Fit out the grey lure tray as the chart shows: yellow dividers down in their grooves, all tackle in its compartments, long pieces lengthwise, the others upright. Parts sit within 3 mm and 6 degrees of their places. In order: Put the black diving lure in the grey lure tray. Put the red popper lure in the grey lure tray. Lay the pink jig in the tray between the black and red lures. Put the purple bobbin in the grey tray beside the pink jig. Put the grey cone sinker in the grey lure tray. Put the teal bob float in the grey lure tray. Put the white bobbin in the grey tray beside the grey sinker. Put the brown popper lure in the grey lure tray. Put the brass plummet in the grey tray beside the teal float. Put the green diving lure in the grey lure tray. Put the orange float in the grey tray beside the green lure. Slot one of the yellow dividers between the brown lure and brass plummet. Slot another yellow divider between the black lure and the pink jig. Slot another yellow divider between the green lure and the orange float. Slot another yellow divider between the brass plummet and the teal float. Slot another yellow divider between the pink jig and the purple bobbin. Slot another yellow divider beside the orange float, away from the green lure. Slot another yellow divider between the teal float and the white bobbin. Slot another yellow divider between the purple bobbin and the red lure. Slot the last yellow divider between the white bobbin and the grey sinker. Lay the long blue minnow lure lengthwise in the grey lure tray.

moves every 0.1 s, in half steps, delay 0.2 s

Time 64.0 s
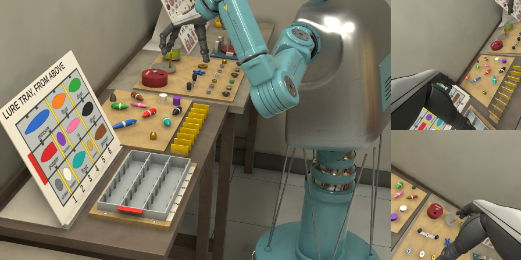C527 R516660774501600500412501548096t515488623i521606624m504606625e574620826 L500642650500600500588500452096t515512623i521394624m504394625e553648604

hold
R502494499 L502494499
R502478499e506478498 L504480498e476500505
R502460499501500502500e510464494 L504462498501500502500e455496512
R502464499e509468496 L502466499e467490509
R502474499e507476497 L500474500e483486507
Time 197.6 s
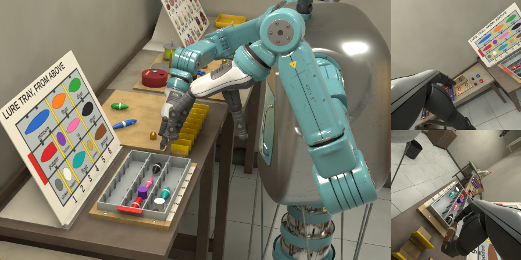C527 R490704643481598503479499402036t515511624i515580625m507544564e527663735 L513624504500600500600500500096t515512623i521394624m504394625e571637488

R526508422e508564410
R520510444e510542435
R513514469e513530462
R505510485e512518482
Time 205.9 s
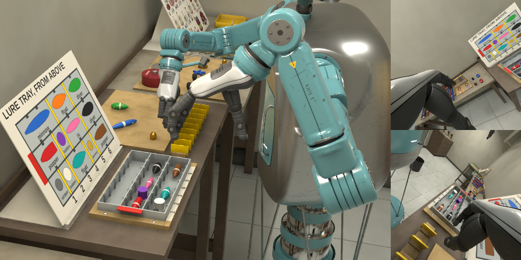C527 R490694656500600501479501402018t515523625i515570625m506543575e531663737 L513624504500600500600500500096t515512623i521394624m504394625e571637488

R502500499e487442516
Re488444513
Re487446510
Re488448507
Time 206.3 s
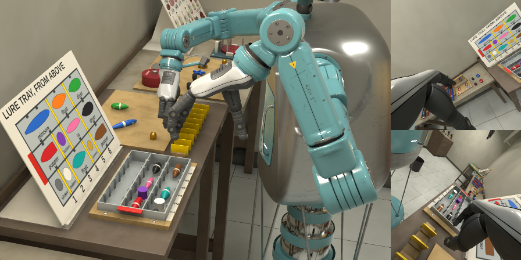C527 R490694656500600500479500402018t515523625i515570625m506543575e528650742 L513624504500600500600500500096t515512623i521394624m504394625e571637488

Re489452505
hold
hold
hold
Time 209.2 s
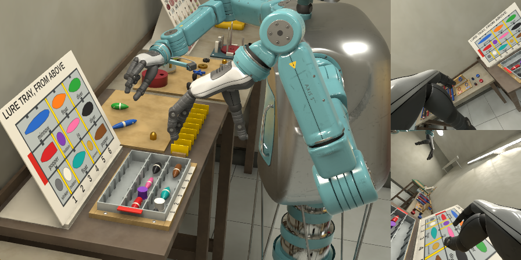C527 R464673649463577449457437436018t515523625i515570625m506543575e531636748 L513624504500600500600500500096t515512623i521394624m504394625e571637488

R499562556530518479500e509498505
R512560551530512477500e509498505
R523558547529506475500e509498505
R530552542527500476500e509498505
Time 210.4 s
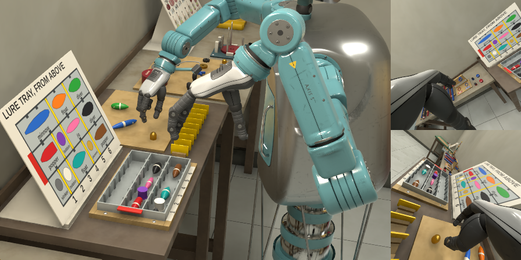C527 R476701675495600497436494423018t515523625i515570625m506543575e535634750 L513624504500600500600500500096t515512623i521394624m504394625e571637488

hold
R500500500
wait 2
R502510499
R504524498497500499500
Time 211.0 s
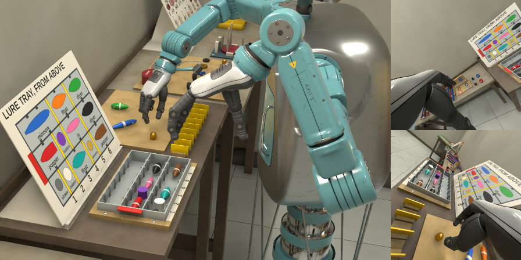C527 R478702675498600498437497422018t515523625i515570625m506543575e535634750 L513624504500600500600500500096t515512623i521394624m504394625e571637488

R506540498
R506552500t500502499
R506550498500502500500t500504499i500499500m500500499
R502536499t500502500i500501501
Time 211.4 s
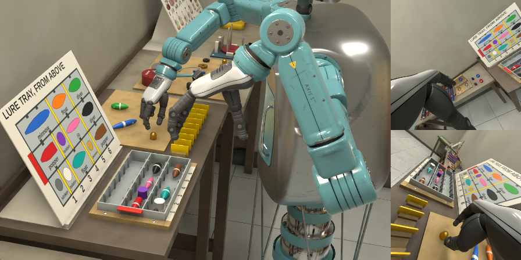C527 R479708675499600497437497422018t515523625i515570625m506543575e535636750 L513624504500600500600500500096t515512623i521394624m504394625e571637488

R500520500500500500500t500501500i500499500
Rt500505499i501495499m500500499
Rt500499500i500498500m500500501
Rt500499500m500500501
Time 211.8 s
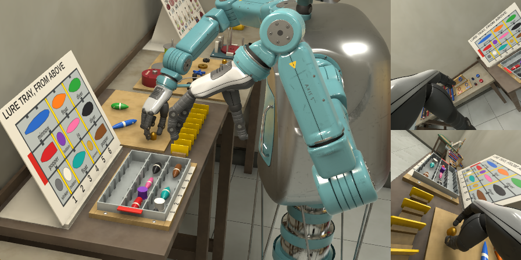C527 R479715675499600497437497422015t515526624i515569625m506543574e534640749 L513624504500600500600500500096t515512623i521394624m504394625e571637488

Rt500502501i500497501
Ri500495500
Rt500504500i500494500
Rt500505500i501493500
Rt500505500i501494500
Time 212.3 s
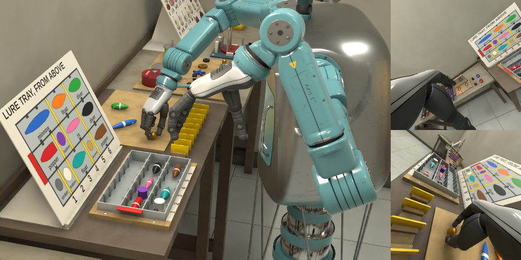C527 R479715675499600497437497422011t515528625i515565626m506543574e534640749 L513624504500600500600500500096t515512623i521394624m504394625e571637488

Rt500501499i500497499
Rt500504498i500494498m500500499
Rt500509497i501491497m500500497
Rt501512497i502489497
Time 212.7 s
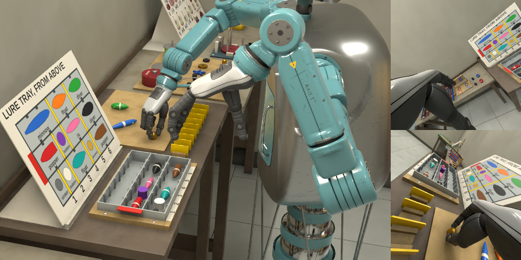C527 R479715675499600497437497422007t515530625i516561626m506543574e534640749 L513624504500600500600500500096t515512623i521394624m504394625e571637488

Rm500500497
Rm500500497
Rm500500497
Rm500500497
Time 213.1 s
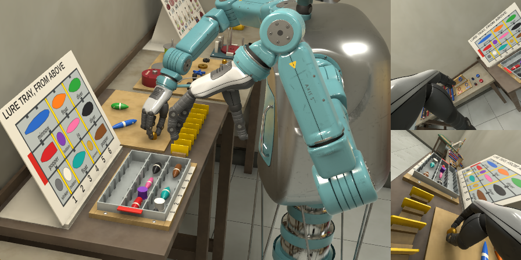C527 R479715675499600497437497422005t515531624i516560626m507543571e534640749 L513624504500600500600500500096t515512623i521394624m504394625e571637488

hold
Rm500500497
R500490500
R500476500m500500497
R504460488
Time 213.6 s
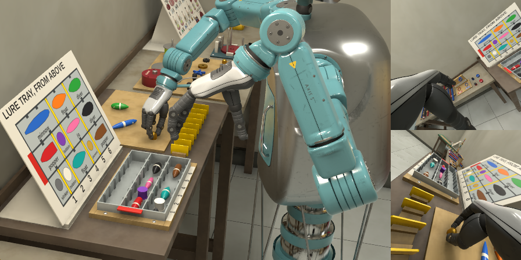C527 R479715675499600497437497422005t515531624i516560626m507544567e534640749 L513624504500600500600500500096t515512623i521394624m504394625e571637488

R509446468m500501498
R514452440
R523472408
R527490392
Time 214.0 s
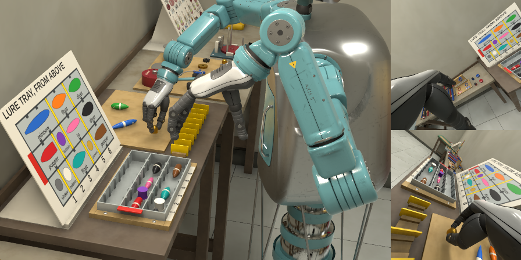C527 R480707672498600497437497422006t515531624i516560626m507544564e534637749 L513624504500600500600500500096t515512623i521394624m504394625e571637488

R529496386
R529498386e427532428
R530498388
R530498388
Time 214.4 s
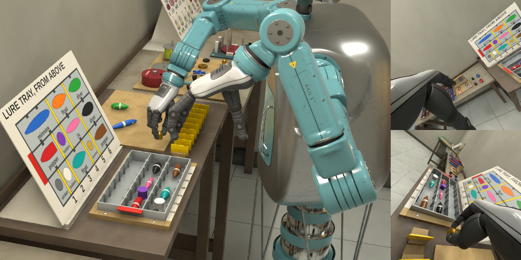C527 R485704651499600498437497422006t515531624i516560626m507545564e522643740 L513624504500600500600500500096t515512623i521394624m504394625e571637488

R530500388
R525504399e454530404
R522508416498500501500e468524418
R515512442
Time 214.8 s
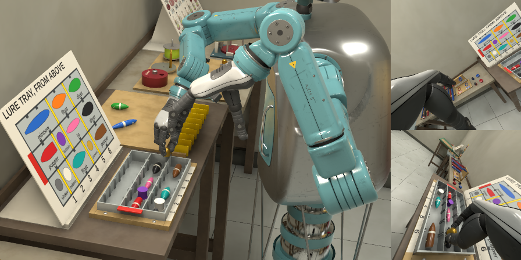C527 R491703627499600498437498422006t515531624i516560626m507545564e508650721 L513624504500600500600500500096t515512623i521394624m504394625e571637488

R509514468
R504510488t502511497m500500499
hold
R500500500
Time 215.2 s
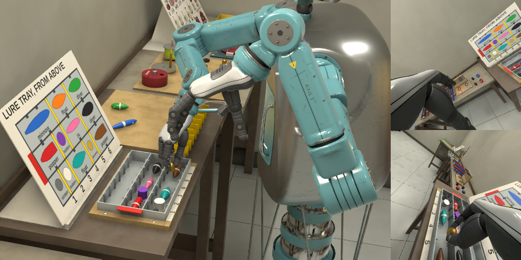C527 R495706614499600497437497423006t515531624i516560626m507545564e503655707 L513624504500600500600500500096t515512623i521394624m504394625e571637488

hold
hold
R499512498
R499526498
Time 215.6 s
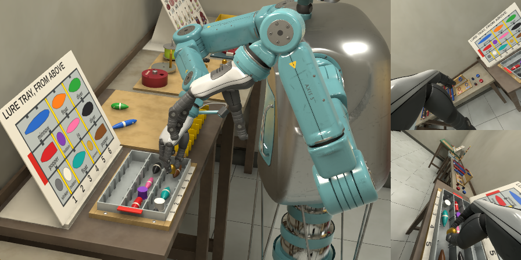C527 R495706613499600497437497422006t515531624i516560626m507545563e503655707 L513624504500600500600500500096t515512623i521394624m504394625e571637488

R501538497
R502542499
R502534499
R502522499
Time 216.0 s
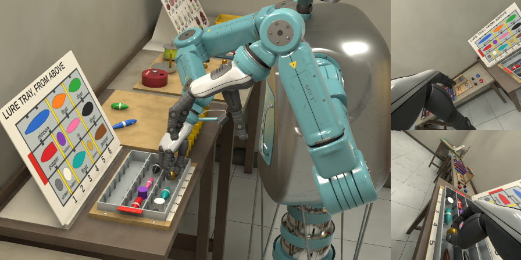C527 R495712613499600497437497422006t516531624i516560626m507545563e504658707 L513624504500600500600500500096t515512623i521394624m504394625e571637488

R500510500
R500504500
hold
hold
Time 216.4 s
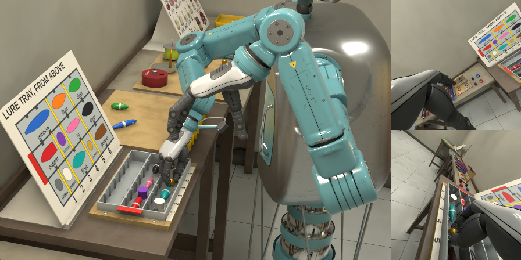C527 R495716613499600497437497422006t515531624i516560626m507545563e506661706 L513624504500600500600500500096t515512623i521394624m504394625e571637488

Rt502508498i501492497
Rt501503499i500497499
Rt500499500i500501500
Ri500501500
Rt500498500i500502500
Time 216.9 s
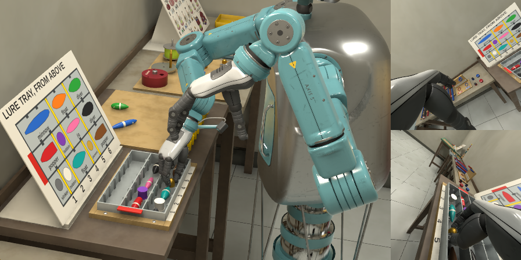C527 R495716613499600497437497422006t515531624i516561626m507545563e506661706 L513624504500600500600500500096t515512623i521394624m504394625e571637488

Rt500497500i500502500
Rt500496500i500503500
Rt501495500
hold
Rt501497500
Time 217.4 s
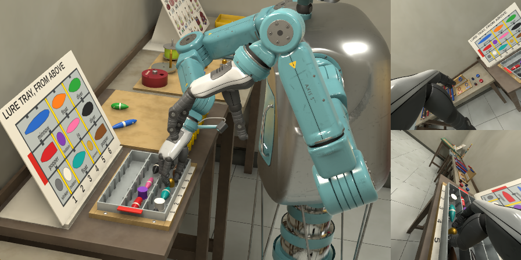C527 R495716613499600497437497422011t515529624i516564626m507545563e506661706 L513624504500600500600500500096t515512623i521394624m504394625e571637488

hold
hold
R500484500
R499468503t501495501i500504500m500499503e487478501
R493448516t501489500i500510499m500499506e487462516
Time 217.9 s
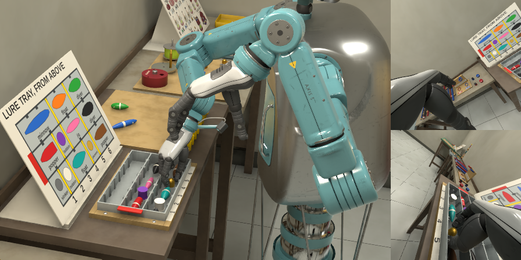C527 R495716613499600497437497422014t515525624i516566626m507545563e506661706 L513624504500600500600500500096t515512623i521394624m504394625e571637488

R487440536501498502500t500487500i500514499m500500506
R473452567499492503500t500485500i500516500m500500506
R465476594497484503500t500489500i500514500m499500506
R459492605495480504500t500494500
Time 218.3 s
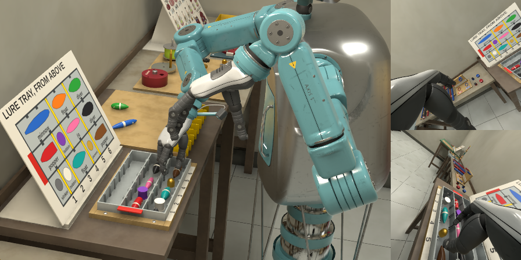C527 R494707616498600497438496422028t516516624i516575625m507544568e504654710 L513624503500600500600500500096t515512623i521394624m504394625e571637488

R462500607493478503500
R460502607493478503500m500500501e558444584
R460500607493478503500
R461500600493480503500
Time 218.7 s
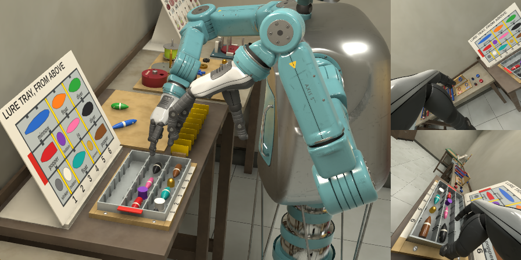C527 R486704637496600493449492415045t515506624i516588625m506544574e514645732 L513624504500600500600500500096t515512623i521394624m504394625e571637488

R461500596494482502500
R461500596494482502500e546502533
R460500598493480503500e546524527
R462502602493478503500
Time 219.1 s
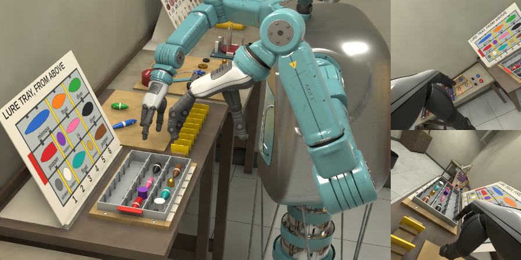C527 R477704659495599487462486409045t516506624i516588625m506544574e525635744 L513624504500600500600500500096t515512623i521394624m504394625e571637488

R461502605493478503500
R461500605492478501500
R459500605492476501500
R459502605492476501500
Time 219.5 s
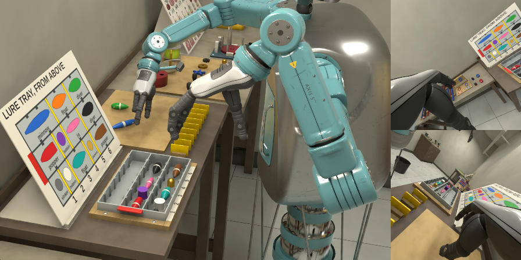C527 R469704680495598480475480405045t516506624i516588625m506544574e532640748 L513624504500600500600500500096t515512623i521394624m504394625e571637488

R459502605492478501500e454512467
R463502593494482500500
R467500578498488501500
R477502555500492500500
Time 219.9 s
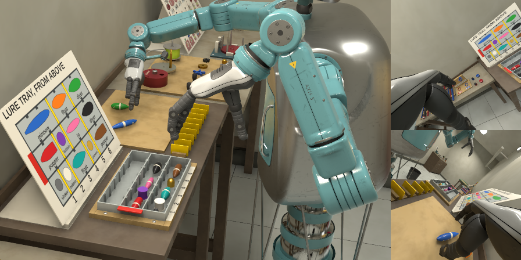C527 R461703703498596472491472404045t516506624i516588625m506544574e527643744 L513624504500600500600500500096t515512623i521394624m504394625e571637488

R484500535
R492500516
R496500506
hold
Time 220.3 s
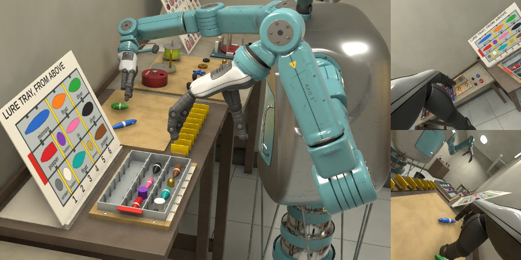C527 R456703716499595470498470405045t516506624i516588625m506544574e517646735 L513624504500600500600500500096t515512623i521394624m504394625e571637488

hold
hold
R499516503
R497532503
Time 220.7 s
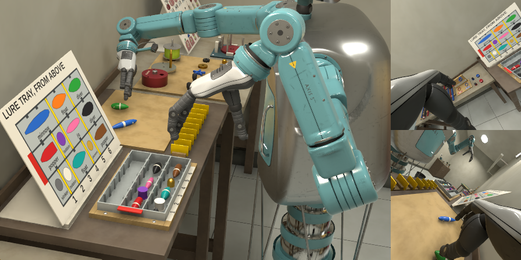C527 R455703716499596471498471404045t516506624i516588625m506544574e516646734 L513624504500600500600500500096t515512623i521394624m504394625e571637488

R497542503
R497540499
R499528487
R498512475
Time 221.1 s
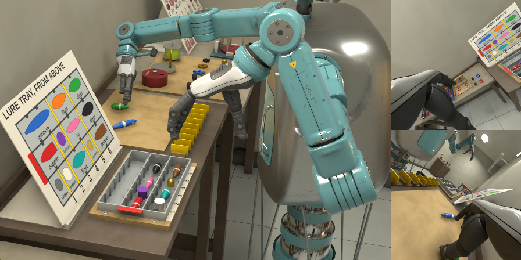C527 R455709717499596471498471404045t516506624i516588625m506544574e513649729 L513624504500600500600500500096t515512623i521394624m504394625e571637488

R494504470502502499500
R489500468
R482500471
R477500475
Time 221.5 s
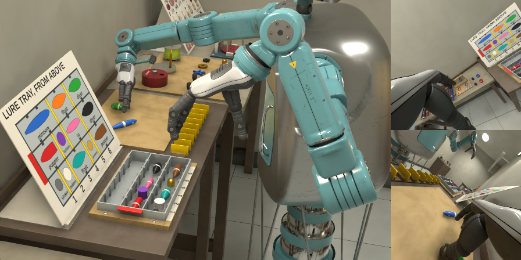C527 R454713713499596471497471404045t516506624i516588625m506544574e513651729 L513624504500600500600500500096t515512623i521394624m504394625e571637488

R478500483
R483498490
R489498494
hold
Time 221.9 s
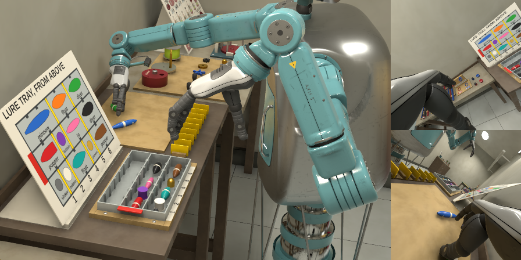C527 R450713707499596471497471404045t516506624i516588625m506544574e509651723 L513624504500600500600500500096t515512623i521394624m504394625e571637488

hold
hold
R498502501500512500500
R497502499500522500500
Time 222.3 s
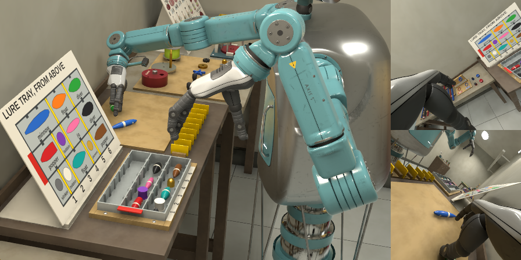C527 R448712707499596471497471404045t516506624i516588625m506544574e506651718 L513624504500600500600500500096t515512623i521394624m504394625e571637488

R498498501498528501500
R495498498498530501500
R492498497498534501500
R493500499498536501500
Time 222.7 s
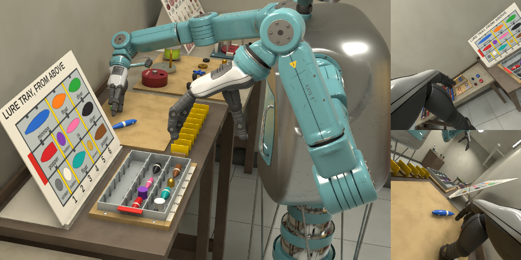C527 R448713707496596472484471405045t515506624i516588625m506544574e515651730 L513624504500600500600500500096t515512623i521394624m504394625e571637488

R494500500499536503500
R491500499499536503500
R490500497500530500500
R485498495500516500500
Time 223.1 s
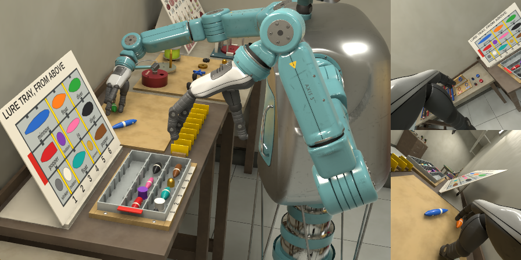C527 R446713706490596473464471411045t515506624i516588625m506544574e524650739 L513624504500600500600500500096t515512623i521394624m504394625e571637488

R478500494
R472500494
R471500497
R473500502
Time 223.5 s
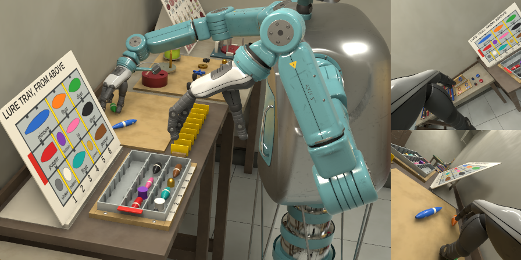C527 R443712706485596475450471419045t515506624i516588625m506544574e526650741 L513624504500600500600500500096t515512623i521394624m504394625e571637488

R478496505
R490484502502500499500
R500474506507500495500e497472510
R509472522518500491500
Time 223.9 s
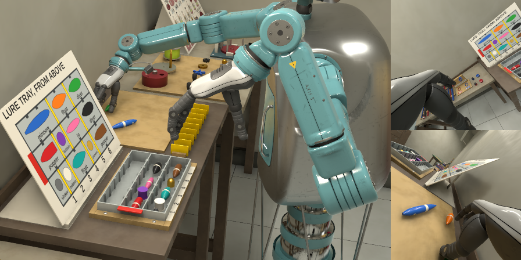C527 R437712706485596475450471419045t515506624i516588625m506544574e521651736 L513624504500600500600500500096t515512623i521394624m504394625e571637488

R514478540523500486500
R516490550525500483500
R516498550523500486500
R511500539518500491500
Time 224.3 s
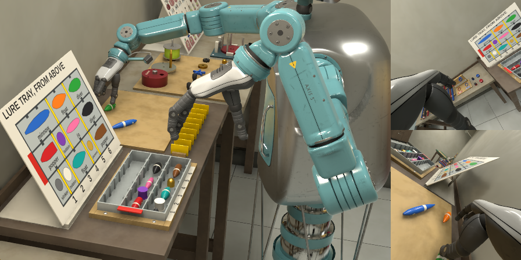C527 R439707710491598485448482416045t515506624i516588625m506544574e521645739 L513624504500600500600500500096t515512623i521394624m504394625e571637488

R509500527510500494500
hold
R502500504
hold
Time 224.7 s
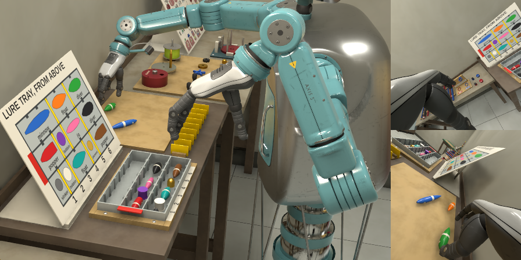C527 R442707719498600498448497415045t515506624i516588625m506544574e520641739 L513624504500600500600500500096t515512623i521394624m504394625e571637488

hold
hold
R497510499500496500500
R497520499500494500500
R498530501500492500500
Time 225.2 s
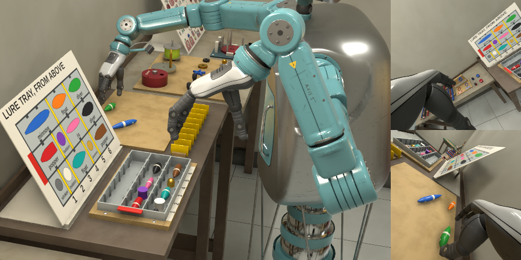C527 R442707720499600498448498415045t515506624i516588625m506544574e520641739 L513624504500600500600500500096t515512623i521394624m504394625e571637488

R496532502500494500500t500502500i500498500
R498530501500496500500t500504500i500495500m500500499
R500524500t500502500i500498500m501500500
Rm500500501
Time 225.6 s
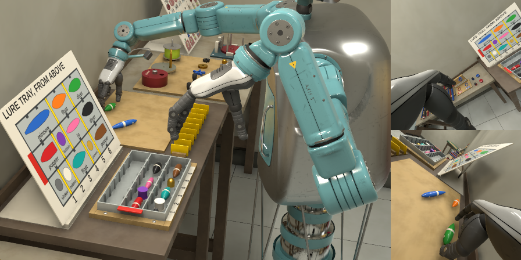C527 R441712720499600498452498412045t515506624i516588625m506544574e517645736 L513624504500600500600500500096t515512623i521394624m504394625e571637488

Rm500500501
hold
Rt500504500i500494500
hold
Rt500504500
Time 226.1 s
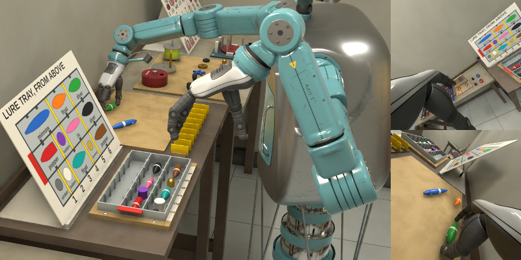C527 R441715720499600498452498412041t515508624i516586625m506544575e517647734 L513624504500600500600500500096t515512623i521394624m504394625e571637488

Rt500504500i500495500
Rt500499500i500499500
Rt500503500i500495500m500500498
Rt500507500i500493500m500500497
